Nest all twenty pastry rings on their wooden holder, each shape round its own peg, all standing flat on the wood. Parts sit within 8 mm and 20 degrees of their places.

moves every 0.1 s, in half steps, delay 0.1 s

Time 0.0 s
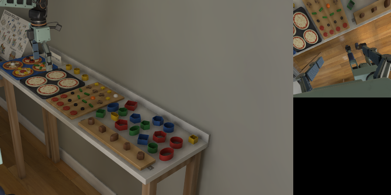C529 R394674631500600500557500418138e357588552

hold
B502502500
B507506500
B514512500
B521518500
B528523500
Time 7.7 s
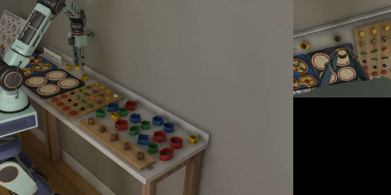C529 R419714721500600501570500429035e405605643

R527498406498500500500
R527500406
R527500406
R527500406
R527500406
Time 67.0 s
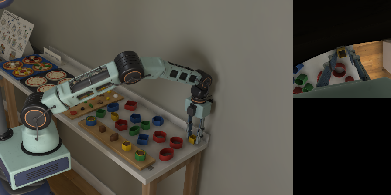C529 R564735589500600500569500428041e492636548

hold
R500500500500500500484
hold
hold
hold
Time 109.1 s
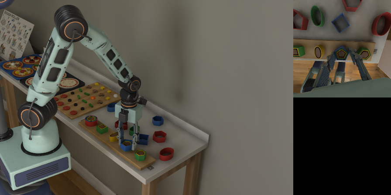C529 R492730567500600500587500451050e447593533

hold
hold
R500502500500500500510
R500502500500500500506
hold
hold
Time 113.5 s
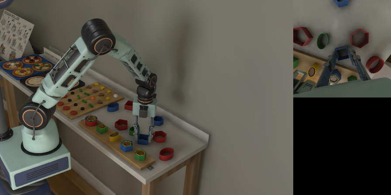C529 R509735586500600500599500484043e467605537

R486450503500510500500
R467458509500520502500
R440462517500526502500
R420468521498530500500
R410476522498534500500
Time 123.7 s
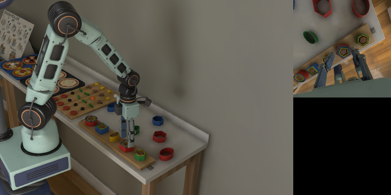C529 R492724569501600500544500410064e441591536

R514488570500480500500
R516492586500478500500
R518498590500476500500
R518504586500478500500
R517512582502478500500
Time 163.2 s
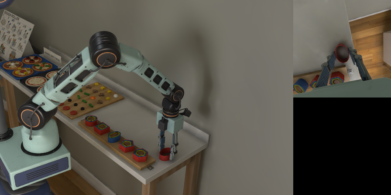C529 R533735561500600500569500427048e473611526

hold
hold
R500500500500500500494
hold
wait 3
R500476500
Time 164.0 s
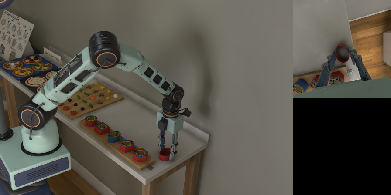C529 R533735561500600500569500427048e473611525

R498454502
R486448505
R469456511
R442460523
R419466531
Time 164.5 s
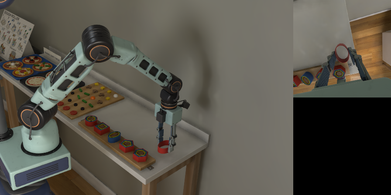C529 R530725562500600501569500427048e466605526

R409474534
R409482534
R408490536500498502500e442470517
R408496536e448476517
R411500534
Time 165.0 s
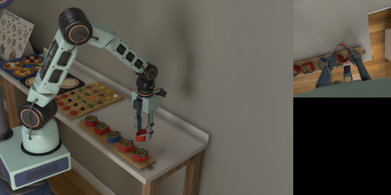C529 R506718572501600500569500428048e448594532

R410502536500500502500
R412508536
R419516531
R444520521
R469518511
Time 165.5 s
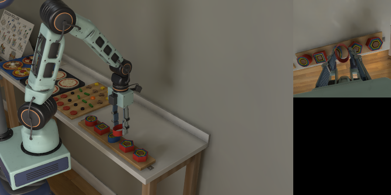C529 R482720581501600500569499428048e435589538

R488510505
hold
hold
hold
R500504502
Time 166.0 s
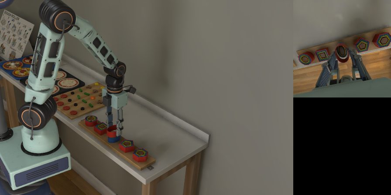C529 R477723583500600500569500428048e435589539

R500508502
R500514502
R500520500
R500526500
R500526500
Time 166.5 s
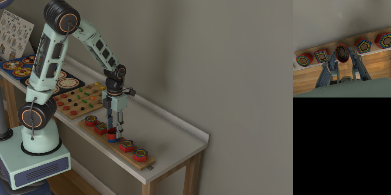C529 R478726583500600500569500428048e438590539

R500522500
R500514500
R500508500
hold
hold
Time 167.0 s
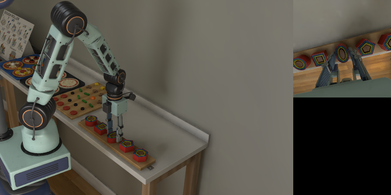C529 R477731583500600500569500428048e444592540

R500500500500500500510
R500500500500500500506
hold
hold
R500496500
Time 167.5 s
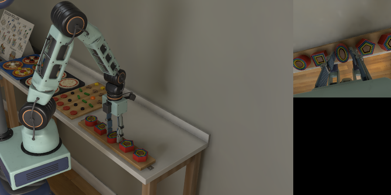C529 R477731583500600500569500428054e444592540

R502476500
R502452500
R500434498
R502426500500502500540
R515422511500500500540
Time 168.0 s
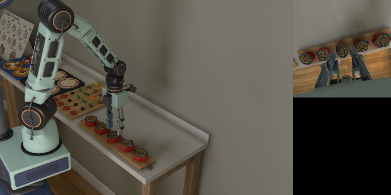C529 R478719583500600500569500428054e434589539

R526424520498500502540
R521442516498500502540
R507460507500500500540
R500480500500500500540
R500494500500500500532
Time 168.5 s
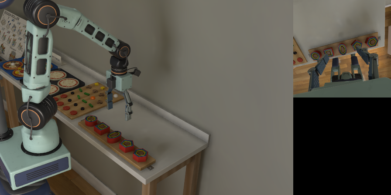C529 R481703586501600500569500428113e422587541

hold
hold
hold
hold
hold
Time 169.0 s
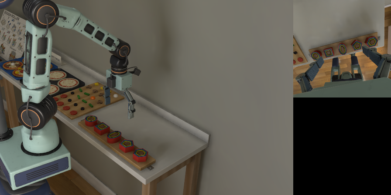C529 R482703586500600500569500428138e421587541

hold
hold
hold
hold
hold
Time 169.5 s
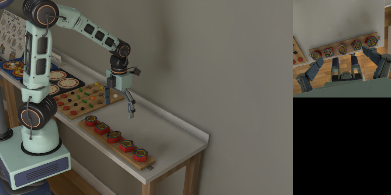C529 R482703586500600500569500428138e421587541

done
